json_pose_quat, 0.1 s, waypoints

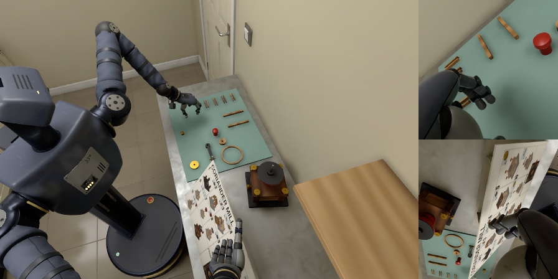R 624 8 374, -24 94 -24, 1 -25 -97, 96, tips 15 -12 123, 21 106 124, 4 106 125, -13 107 122, -28 104 102. L 164 562 81, 1 0 -100, -77 -64 -1, 45, tips 15 -17 124, 23 -77 126, 6 -77 125, -10 -40 66, -21 -39 60. Base. Camera 660 -136 1019, -29 50 -82, 91 41 -7
{"right": {"position": [0.624, 0.008, 0.374], "rotation": [0.609, -0.783, -0.078, 0.095], "gripper": 0.096, "thumb": [0.015, -0.012, 0.123], "index": [0.021, 0.106, 0.124], "middle": [0.004, 0.106, 0.125], "ring": [-0.013, 0.107, 0.122], "little": [-0.028, 0.104, 0.102]}, "left": {"position": [0.164, 0.562, 0.081], "rotation": [0.003, -0.906, 0.424, -0.002], "gripper": 0.045, "thumb": [0.015, -0.017, 0.124], "index": [0.023, -0.077, 0.126], "middle": [0.006, -0.077, 0.125], "ring": [-0.010, -0.040, 0.066], "little": [-0.021, -0.039, 0.060]}, "base": [0.000, 0.000, 0.000]}

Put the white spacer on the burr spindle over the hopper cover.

{"right": {"position": [0.623, 0.008, 0.374], "rotation": [0.608, -0.784, -0.082, 0.097]}, "left": {"position": [0.122, 0.570, 0.066], "rotation": [0.003, -0.894, 0.448, 0.000], "thumb": [0.014, -0.017, 0.124], "ring": [-0.010, -0.041, 0.066], "little": [-0.021, -0.039, 0.059]}}
